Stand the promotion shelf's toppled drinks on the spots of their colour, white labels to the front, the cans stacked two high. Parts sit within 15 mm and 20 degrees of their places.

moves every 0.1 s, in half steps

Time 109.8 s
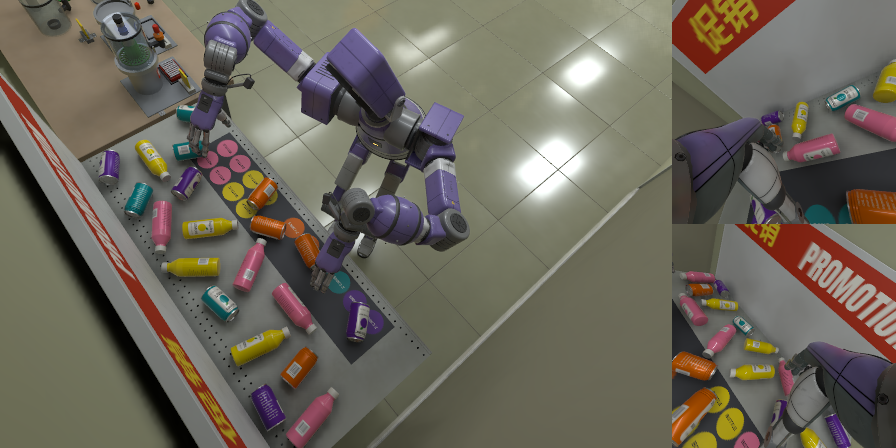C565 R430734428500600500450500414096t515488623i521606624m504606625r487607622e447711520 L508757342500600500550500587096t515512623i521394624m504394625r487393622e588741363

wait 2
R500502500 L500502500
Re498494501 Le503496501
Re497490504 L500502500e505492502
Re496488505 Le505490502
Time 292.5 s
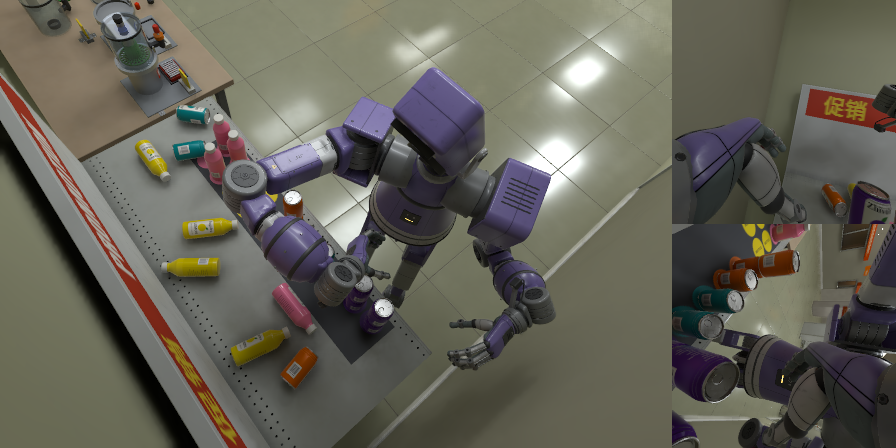C565 R541735339579561506480517596076t515501624i521592626m504592625r488593622e460693365 L582745291416554502532546583077t515499625i521407625m504408625r487407621e637780364

L421522457485504465500e496498422
L421518457485504465500e486494414
L425514460487504464500e480490410
L426508461487502464500
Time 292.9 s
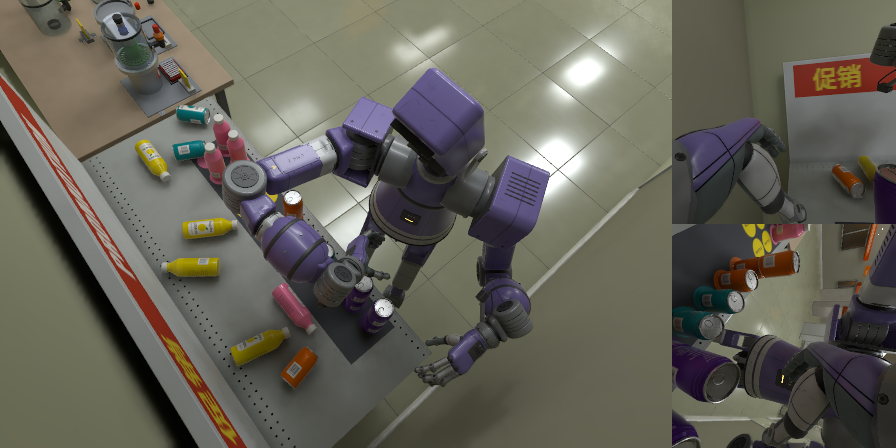C565 R540735339579561506480517596076t515501624i521592626m504592625r488593622e460693365 L566749282433575498547545576077t515499625i521407625m504408625r487407621e634779345

L426504461488502463500
R498500501 L427500463491502464500
L429492464493500463500
L433488466495500462500
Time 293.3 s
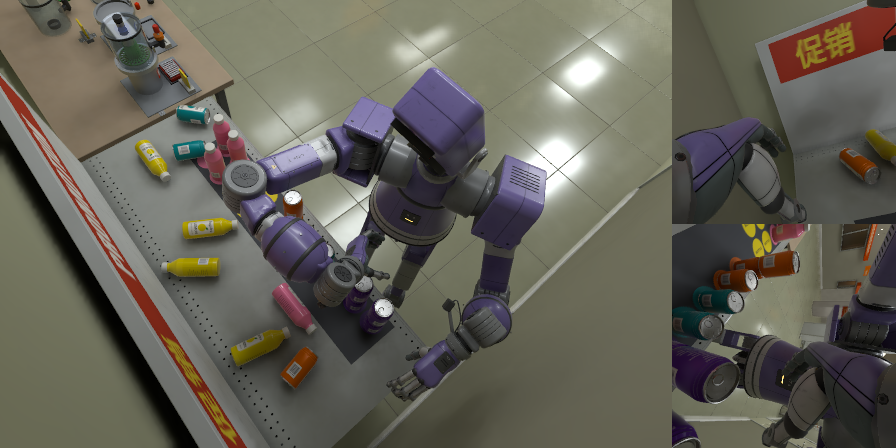C565 R540735339579561506480517596076t515501624i521592626m504592625r488593622e460693365 L551749274456590492559535572077t515499625i521407625m504408625r487407621e625772323

L437480469497500463500
L443476472499498466500
L453474478501498472500
L463472484502498476500
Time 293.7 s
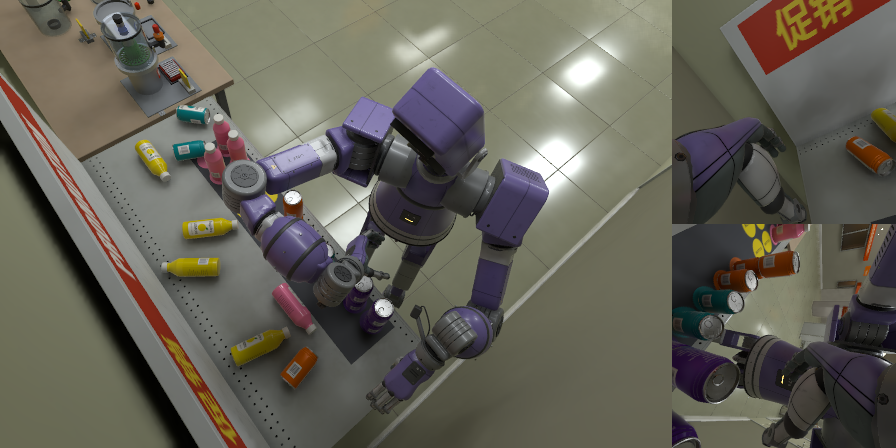C565 R540735339579561506480517596076t515501624i521592626m504592625r488593622e460693365 L539745268481598491566520572077t515499625i521407625m504408625r487407621e610760306

L473474488503498480500
L479480491502498487500
L488488495501498493500
L497496499
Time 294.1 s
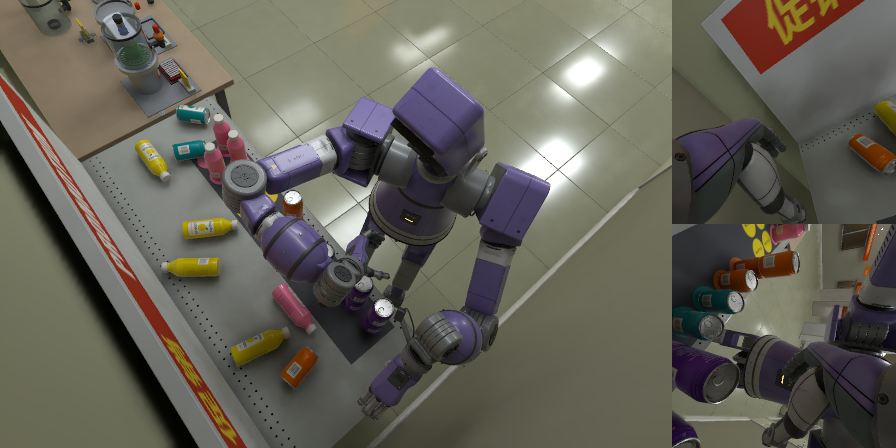C565 R540735339579561506480517596076t515501624i521592626m504592625r488593622e460693365 L535741266492599492567511574077t515499625i521407625m504408625r487407621e602752300

hold
hold
B500500499
B500500492
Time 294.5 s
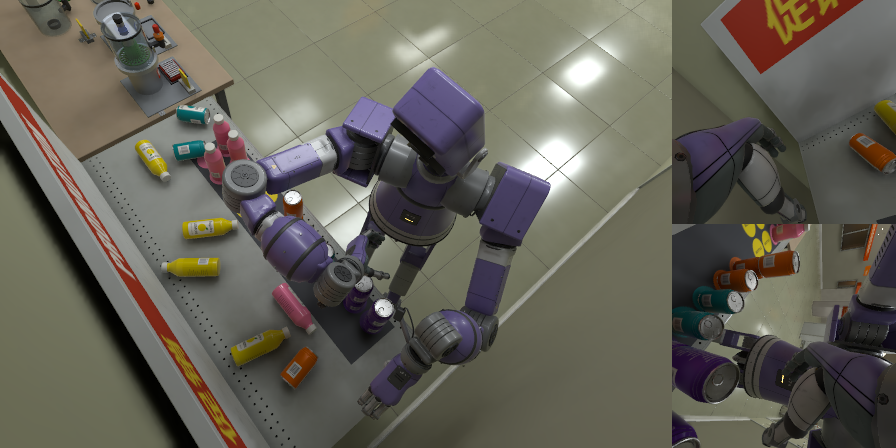C565 R540735339579561506480517596076t515501624i521592626m504592625r488593622e460693365 L535741266492599492567511574077t515499625i521407625m504408625r487407621e602752300

B500500478
B501500462
B501501448
B501501439
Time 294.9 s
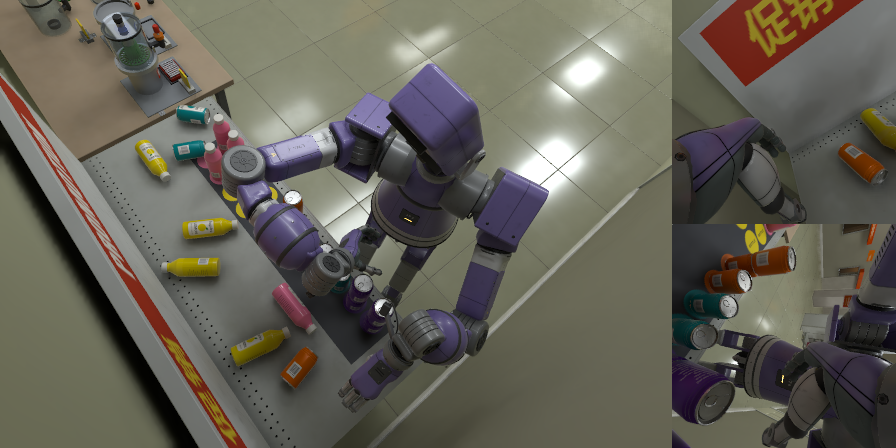C565 R535735343579561498490517598076t515501624i521592626m504592625r488593622e459693377 L523741270491599493574511566077t515499625i521407625m504408625r487407621e593752297

B501501433
B501501430
B501501434
B501501440
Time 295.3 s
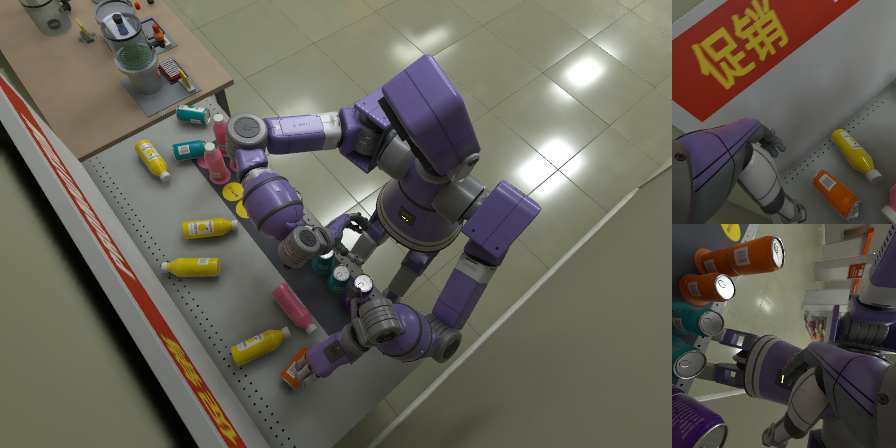C565 R527735351577561481510517598076t515501624i521592626m504592625r488593622e459693400 L500741282490599495586511550077t515499625i521407625m504408625r487407621e574752294

B501501448
B501501462
B500500476
hold
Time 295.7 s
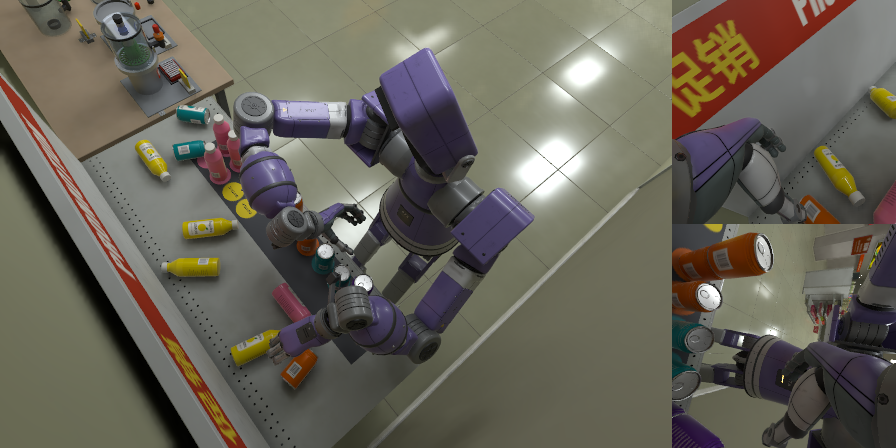C565 R523735356574561472523517596076t515501624i521592626m504592625r488593622e462693413 L487741291490599496592511539077t515499625i521407625m504408625r487407621e563752294

hold
hold
hold
hold
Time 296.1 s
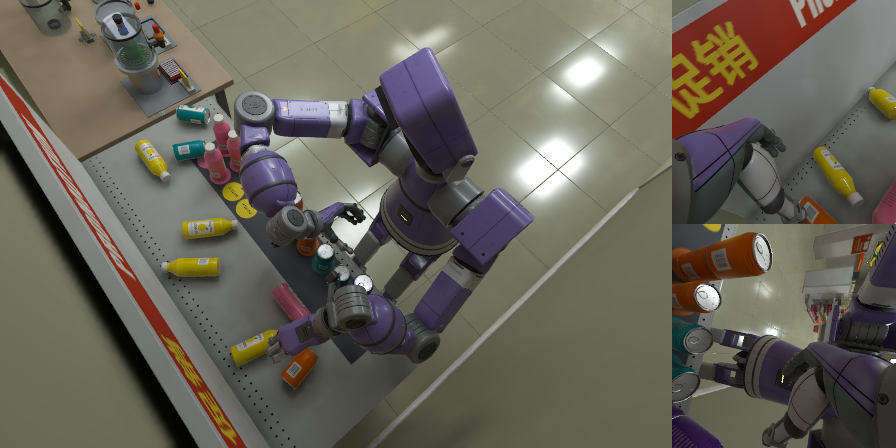C565 R523735356574561472523517596076t515501624i521592626m504592625r488593622e462693413 L488741292490599496592511539077t515499625i521407625m504408625r487407621e563752294

hold
R483506498498498505500t500501500 L500486488
R463514495498494513500 L504472475
R445522496496494518500 L505458460498502501500
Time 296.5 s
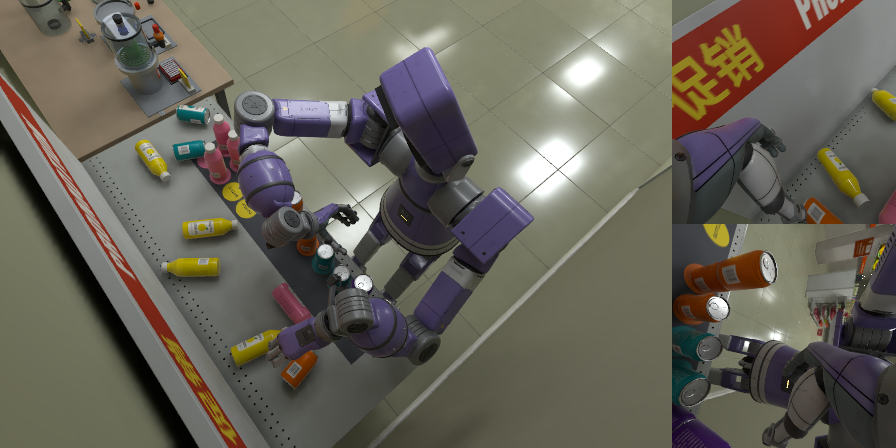C565 R518737356571565473519519596076t515502624i521592626m504592625r488593622e462693413 L488737288489599496592511538077t515499625i521407625m504408625r487407621e562749293

R431526500495494524500 L504446450496502500500
R418528505496496530500 L506436442496502500500e501444461
R409530509495498532500 L507430439497502502500e509434454
R408530512496498534500 L510428435497502502500e506434462
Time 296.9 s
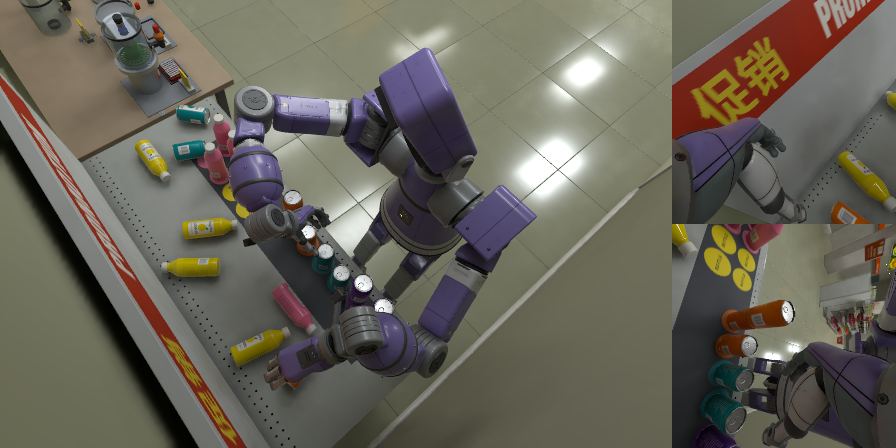C565 R499744357556578472511526596076t515502624i521592626m504592625r488593622e462692417 L489722275489599493592513536077t515499625i521407625m504408625r487407621e562738285

R409528517498498533500 L508430436497502502500
R410528520498500533500 L506436442497502502500
R408530524500500532500e500494525 L507442446497502499500
R408528524501500534500e502492524 L506448453497502499500
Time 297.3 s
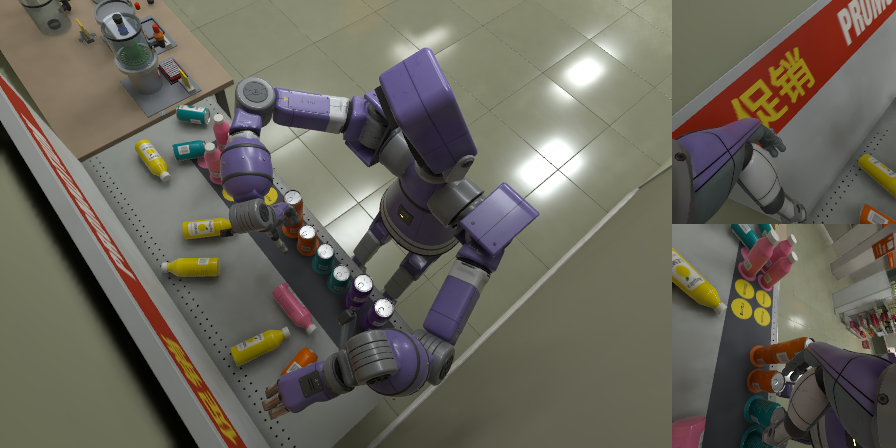C565 R480750361539588472505528596076t515502624i521592626m504592625r488593622e462691422 L490710263488599492593514535077t515499625i521407625m504408625r487407621e562725280

R411528525501502534500e502498524 L504458461497502502500
R410528527501502534500 L503464469
R411530529500502532500 L502476476
R412530531501502531500 L502486487
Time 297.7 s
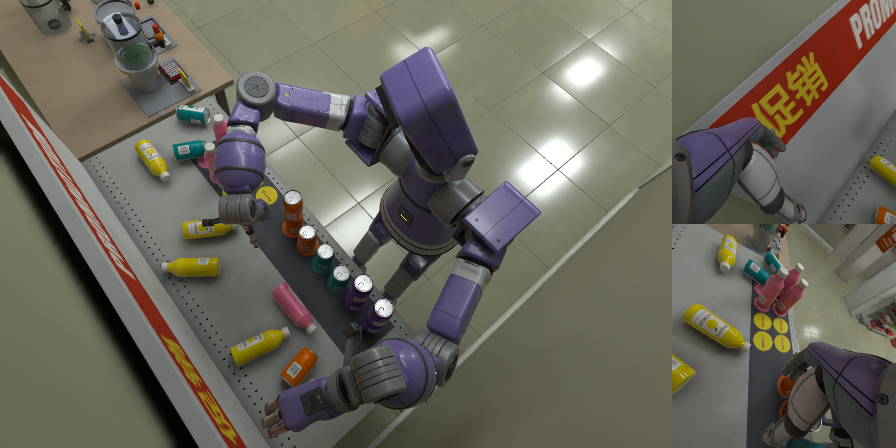C565 R457757369513595473499528596076t515502624i521592626m504592625r488593622e462692427 L491702256488599491593515533077t515499625i521407625m504408625r487407621e562717279

R413530533501500531500
R416530533503500530500 L500500500
R417530535503500530500
R416534538504500532500e500508516
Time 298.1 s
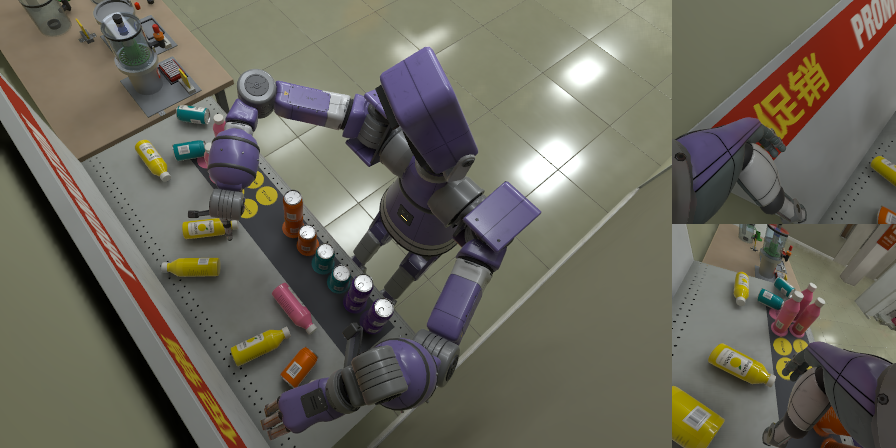C565 R438763377492597475492524597076t515502624i521592626m504592625r488593622e462694432 L491701256488599491593515533077t515499625i521407625m504408625r487407621e562717279

R417536537506500531500e500508512
R427534534506500527500e498512505
R433536533505498522500 L500498500
R443538529506498519500
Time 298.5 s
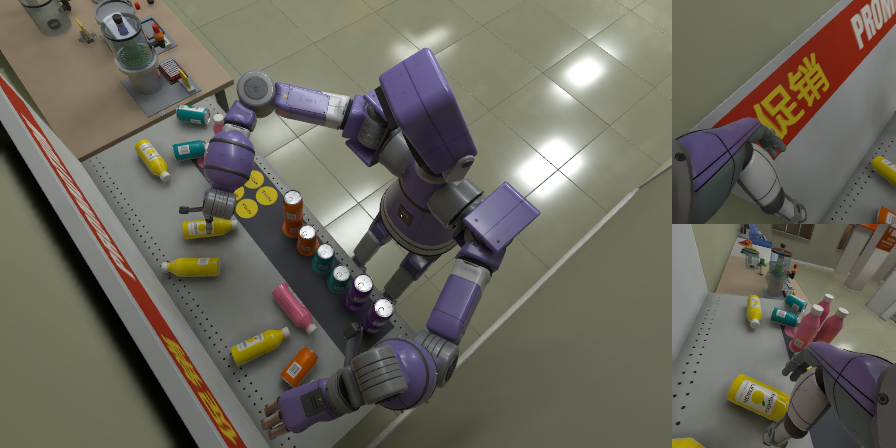C565 R421771385475595480488517598076t515502624i521592626m504592625r488593622e462697434 L491702256488599491593515533077t515499625i521407625m504408625r487407621e561717278

R455536523506498515500
R471534514504498511500
R483532507502498508500
R493520504
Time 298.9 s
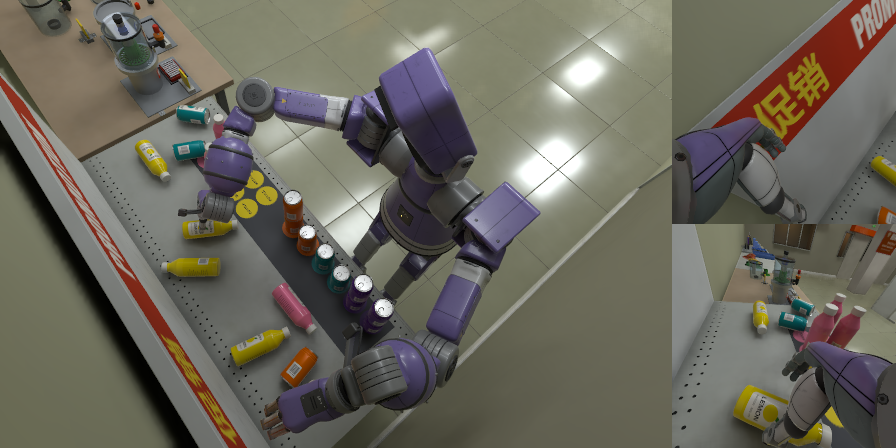C565 R415778388468593482485514598076t515502624i521592626m504592625r488593622e462700433 L491702256488599491593515534077t515499625i521407625m504408625r487407621e561717278

hold
hold
R502512499
R503526496503500501500
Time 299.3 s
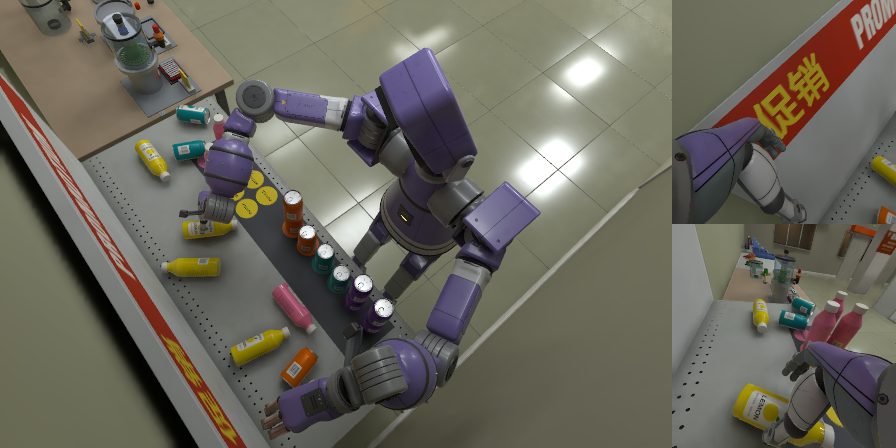C565 R416780388468593483485513598076t515502624i521592626m504592625r488593622e461701432 L491702256488599491593515533077t515499625i521407625m504408625r487407621e561717278

R502538495
R501542493t500502500i500498500m500497500r500498500
R500542496t500508500i500492500m500492500r500492500
R501538497t500512500i500489500m500488500r500489500
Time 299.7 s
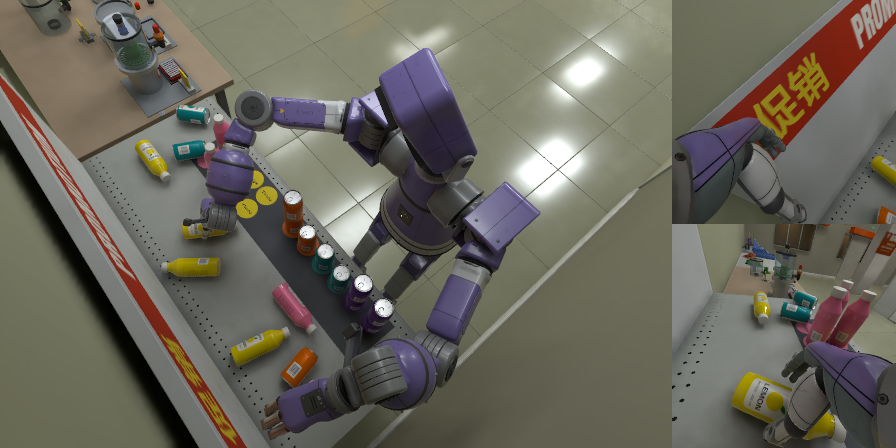C565 R416788387468593483485512598070t515504624i521590626m504589625r488590622e461705429 L491702256488599491593515533077t515499625i521407625m504408625r487407621e561717278

R502528499t500511500i500489500m500488500r500489500
R501518497t500510500i500489500m500488500r500488500
R501512497t500510500i500488500m500488500r500488500
R501508497t500504500i500499500m500499500r500499500
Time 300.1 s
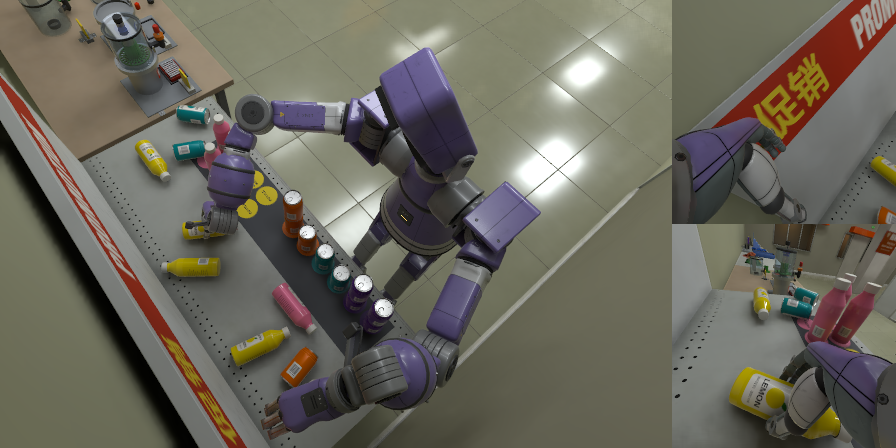C565 R416792386467593483485512598049t515512625i521576626m503576626r488576622e461708427 L491701256487599491593515533077t515499625i521407625m504408625r487407621e561717278

R501508497502500499500t501517498i499496499m501498499r500498499
Rt502529494i499491498m501496498r500497499
Rt501530493i499487497m500493497r500497499
Rt501531493i500482497m500489498
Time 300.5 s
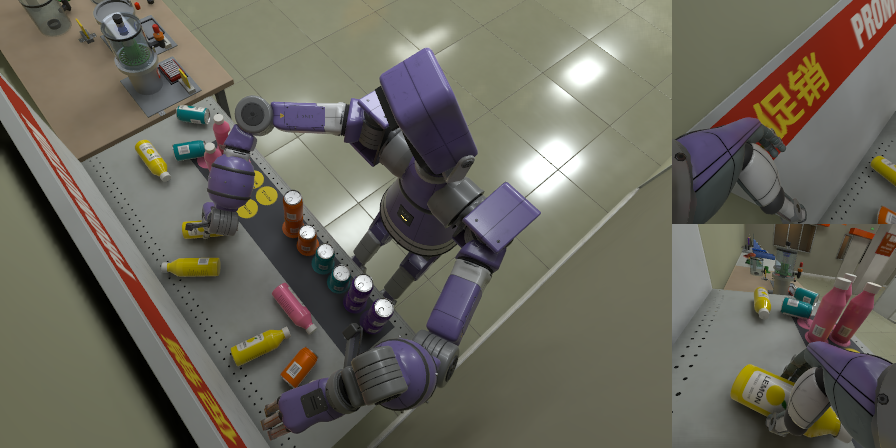C565 R416793386467593484485512598047t517516624i521578625m504578625r487578622e461708426 L491702256488599491593515534077t515499625i521407625m504408625r487407621e561717278

Rt500529493m500489498r500496499
Rt499529493
hold
R501502502
R499494503
R499480503
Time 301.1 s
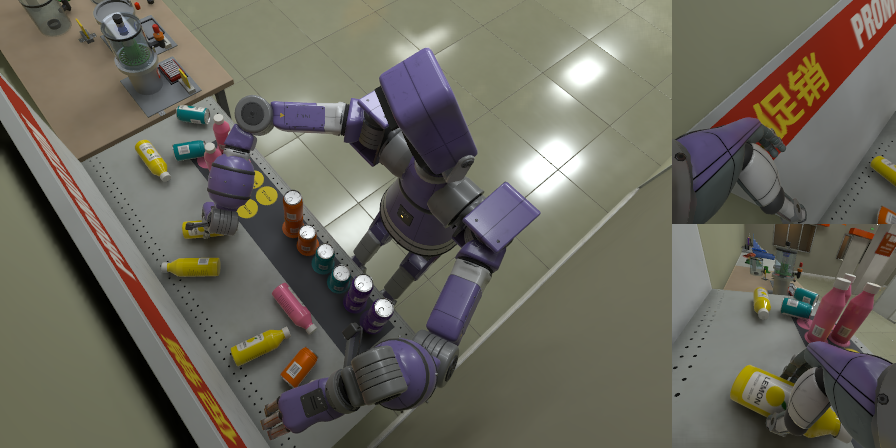C565 R416793386468593484485512598047t516515624i521577625m504577625r487577621e461708427 L491702256488599491593515534077t515499625i521407625m504408625r487407621e561717278

R498458501
R500442500e502466512
R502440503
R502448503
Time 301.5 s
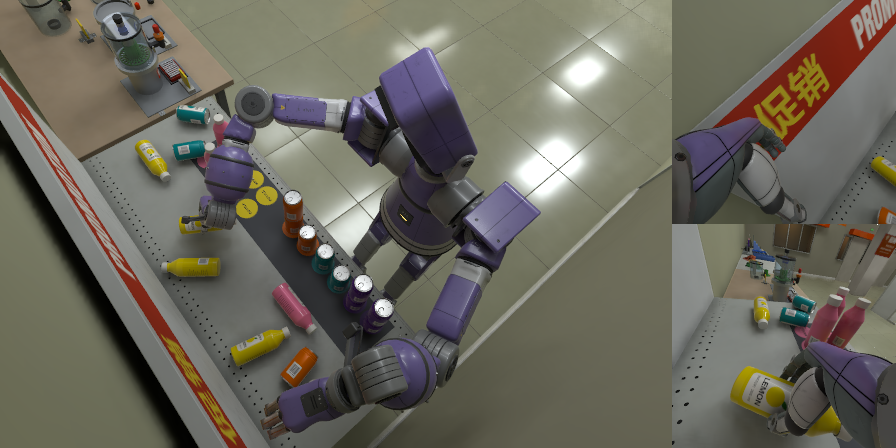C565 R416782387468593484485512598047t515515625i521577626m504578626r487577621e461702430 L491701256487599491593515533077t515499625i521407625m504408625r487407621e561717279

R499470503
R498490501
R500498500
hold
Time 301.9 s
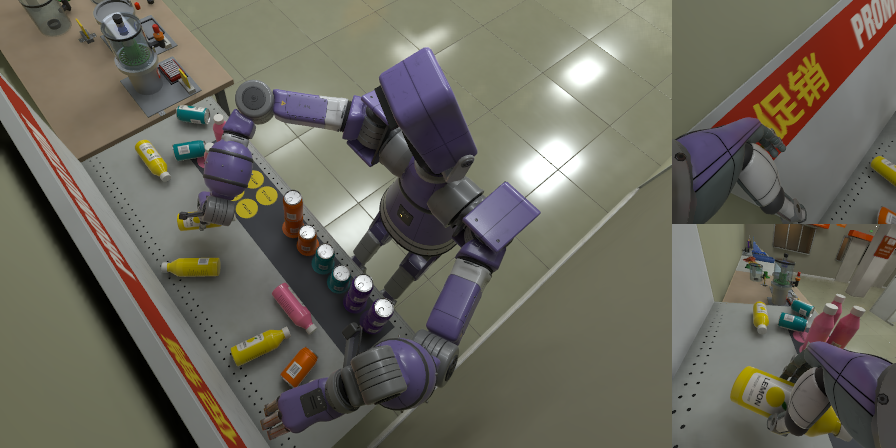C565 R416778387468593484485512598047t515515625i521577626m504578626r487577621e461700431 L491702256488599491593515533077t515499625i521407625m504408625r487407621e561717279

R502496499498500501500
R501488502494504501500
R503482505489506504500
R507482508482510508500
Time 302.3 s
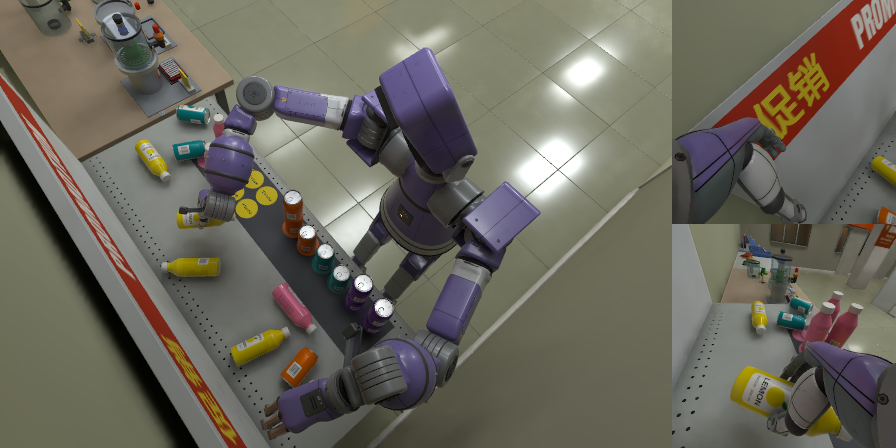C565 R416776387465591479488517598047t515515624i521577626m504578626r487577621e462700434 L491701256488599491593515533077t515499625i521407625m504408625r487407621e561717279

R508486510477514508500
R509488511472518507500
R509490511469518506500
R510492513469520506500
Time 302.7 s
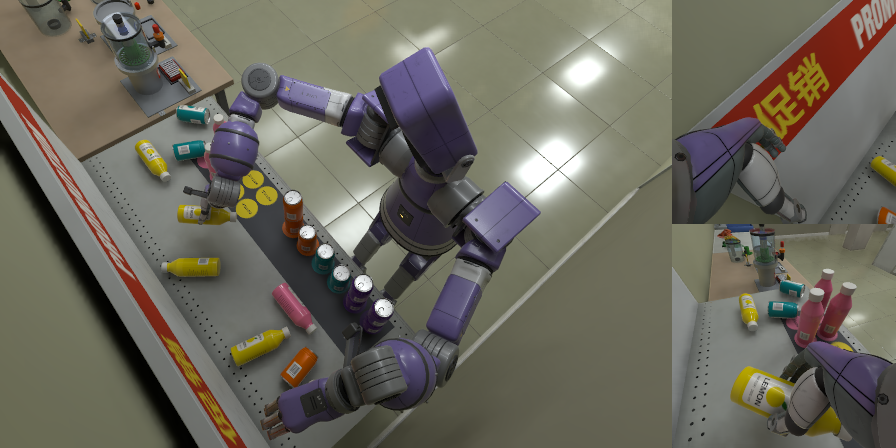C565 R417773389456583466499538593047t515515624i521577626m504578626r487578621e464700444 L491702256488599491593515533077t515499625i521407625m504408625r487407621e561717279

R511494512469520506500
R512496509469520506500
R513496511470520503500t500530493m501489497r501497500
R510496510469518501500
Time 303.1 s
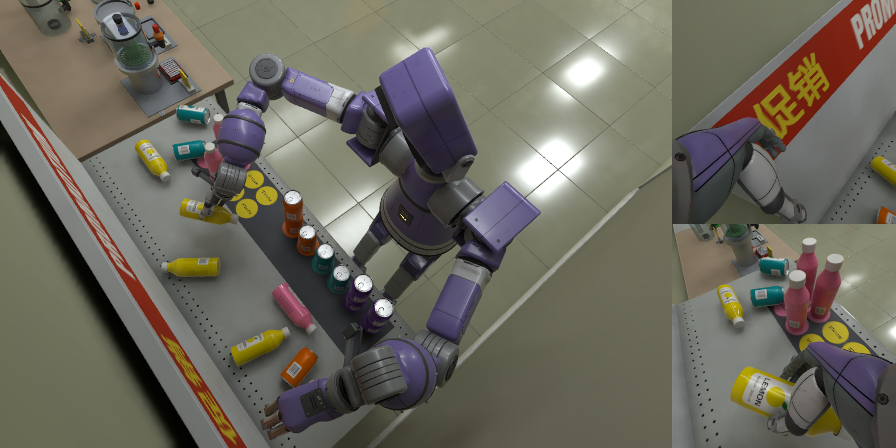C565 R420772391447572455511558580047t514515624i521577626m504578626r488578622e468702454 L491702256488599491593515533077t515499625i521407625m504408625r487407621e561717279

R510498510469520501500
R513498511470520500500
R513498511469520499500
R513500511469520499500
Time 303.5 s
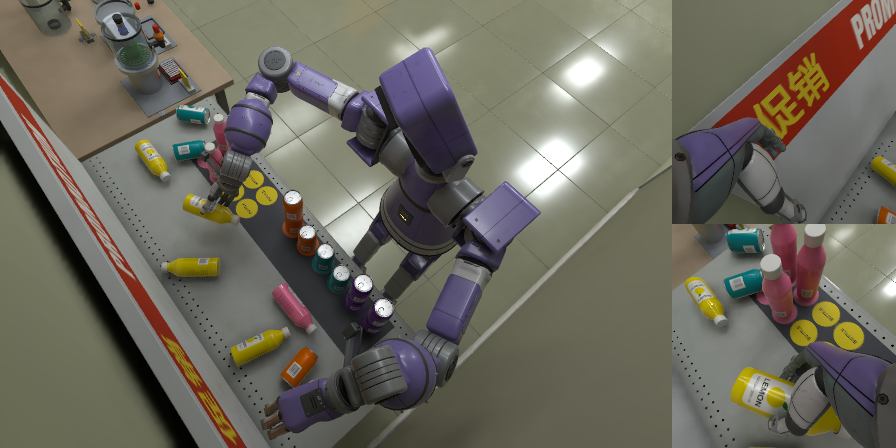C565 R422772393439560448522575562047t514515624i522577626m504578626r488578622e473704464 L491702256488599491593515533077t515499625i521407625m504408625r487407621e561717279

R511502512469522497500
R510500510469520497500
R512500509469520499500t502529493i499484497m500489497
R513500511469520497500
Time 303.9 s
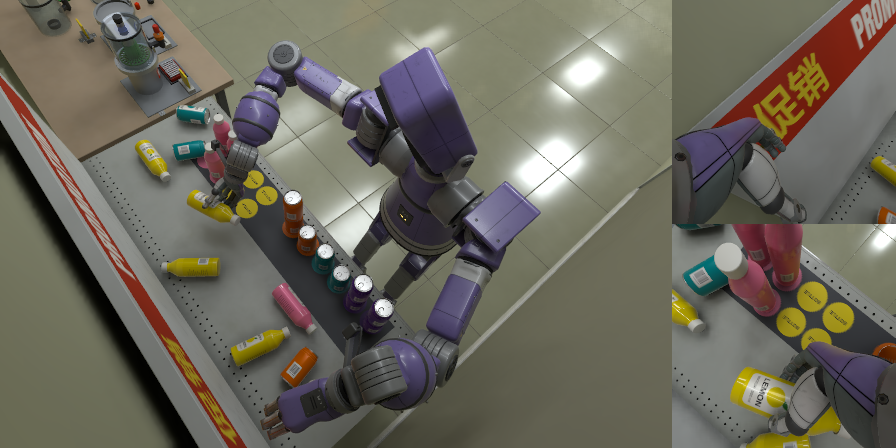C565 R424772395431548446531587538047t514515624i521577626m504578626r488578622e479707472 L491702256488599491593515533077t515499625i521407625m504408625r487407621e561717279

R513500511470520496500
R511500512469520494500
R511502512469520494500
R511502512469520494500t503529493
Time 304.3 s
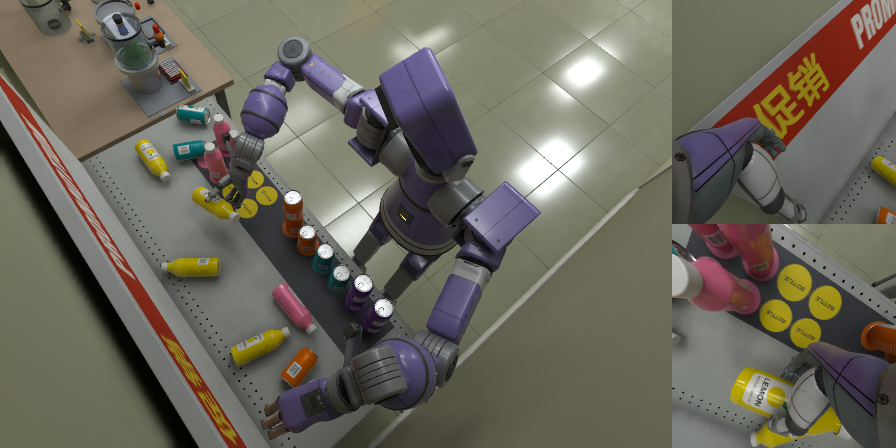C565 R426771397425539447537591515047t514515624i521577626m504578626r488578622e486708478 L491702256488599491593515533077t515499625i521407625m504408625r487407621e561717279

R510502510469520494500
R511502512470520491500
R511502512470520491500
R511502512471520493500e529510523
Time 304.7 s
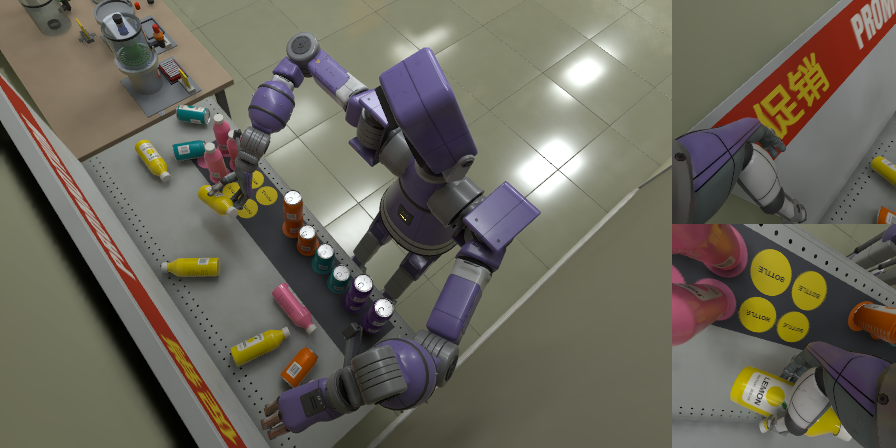C565 R428772400419532451543590487047t515516624i521577626m504578626r488578622e492709483 L491702256488599491593515533077t515499625i521407625m504408625r487407621e561717279

R511502512471520493500e532514524
R510502513470520491500
R508500514467518491500
R511504515469518490500
